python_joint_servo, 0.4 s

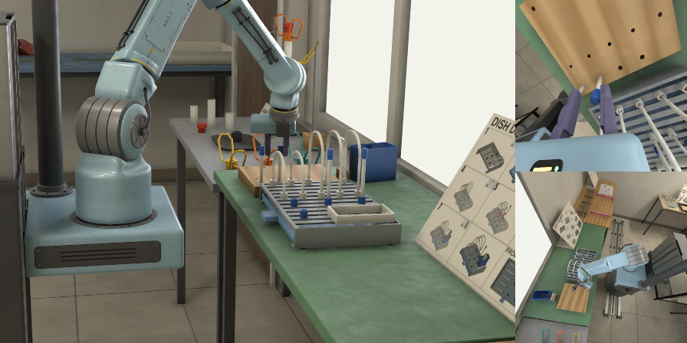R joints -55 39 -33 113 51 42 73, 475 296 82, 8 28 -96, 96 -28 0, 30. Torso joints 481. Base. Camera -33 -1624 538, 22 94 -25, 98 -22 2
arm.servo_j([-0.963, 0.673, -0.572, 1.974, 0.886, 0.737, 1.280])
arm.gripper.move(0.030)
torso.move(0.481)
base.move(0.000, 0.000, 0.000)

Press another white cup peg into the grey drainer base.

arm.servo_j([-0.963, 0.672, -0.572, 1.974, 0.883, 0.736, 1.282])
arm.gripper.move(0.000)
